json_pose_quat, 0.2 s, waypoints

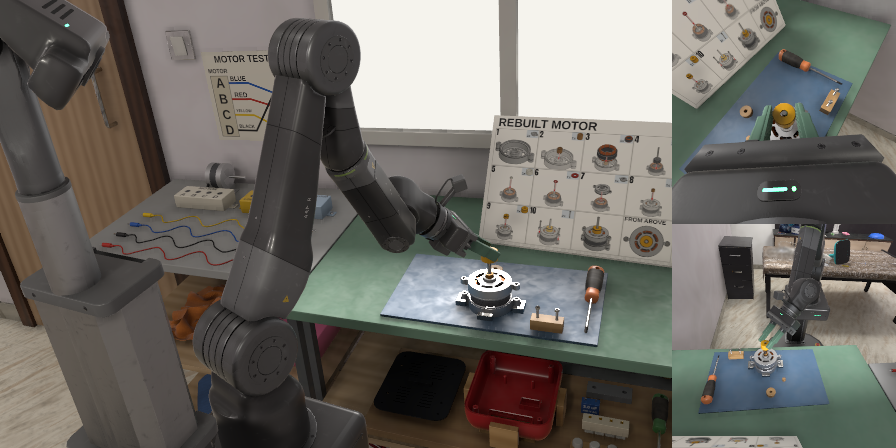R 554 -214 136, 51 -58 -64, -75 -66 0, 32. Base. Camera -550 -576 813, 75 48 -45, 48 -87 -13
{"arm": {"position": [0.554, -0.214, 0.136], "rotation": [0.173, 0.825, -0.373, 0.387], "gripper": 0.032}, "base": [0.000, 0.000, 0.000]}

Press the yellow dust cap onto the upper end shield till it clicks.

{"arm": {"position": [0.554, -0.213, 0.101], "rotation": [0.171, 0.828, -0.367, 0.388], "gripper": 0.022}}
